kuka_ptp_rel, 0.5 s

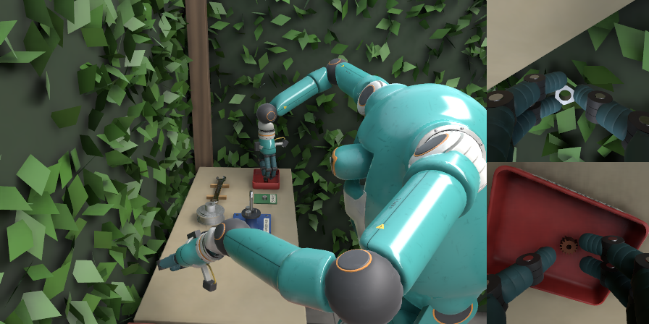R joints 41 97 -52 110 -91 65 94, 355 -459 37, -1 0 -100, -40 92 0, 20, tips 0 -19 146, 12 18 147, -12 18 147. L joints 63 69 -67 111 -142 31 121, 569 164 94, 66 -44 -61, 67 71 22, 6, tips 0 13 145, 12 -9 147, -12 -12 146. Torso joints 469. Base. Camera 355 895 652, 6 -92 -39, -100 -6 -1

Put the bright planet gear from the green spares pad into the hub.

R: PTP_REL {A1 7.45, A2 -5.41, A3 -1.24, A4 8.46, A5 -3.71, A6 7.27, A7 14.14}
R: GRIP(21.6)
R: SET_thumb({thumb_x 0.0, thumb_y -1.3, thumb_z 0.0})
R: SET_index({index_x 0.0, index_y 1.2, index_z 0.0})
L: PTP_REL {A1 -0.41, A2 -0.43, A3 -0.28, A4 -0.47, A5 -0.14, A6 -0.22, A7 -0.05}
L: GRIP(0.0)
SET_torso({t1 2.1})
